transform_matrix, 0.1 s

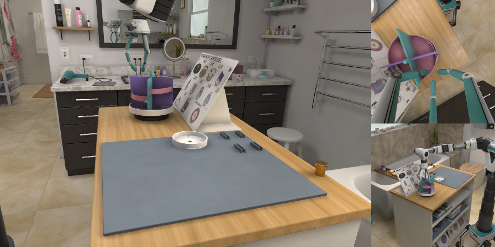R 652 -278 1069, -1 1 -100, 65 76 1, 27, tips 0 -20 200, 17 10 200, -17 10 200. Base. Camera -497 -626 1219, 94 11 -32, 13 -99 3
matrix: -0.756 0.654 -0.008 0.652 0.654 0.756 0.014 -0.278 0.016 0.006 -1.000 1.069; gripper: 0.027; thumb: 0.000 -0.020 0.200; index: 0.017 0.010 0.200; middle: -0.017 0.010 0.200
base: 0.000 0.000 0.000

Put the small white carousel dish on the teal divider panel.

matrix: -0.762 0.647 0.025 0.648 0.647 0.762 0.006 -0.283 -0.015 0.021 -1.000 1.072; gripper: 0.034; thumb: 0.000 -0.025 0.200; index: 0.022 0.013 0.200; middle: -0.022 0.012 0.200
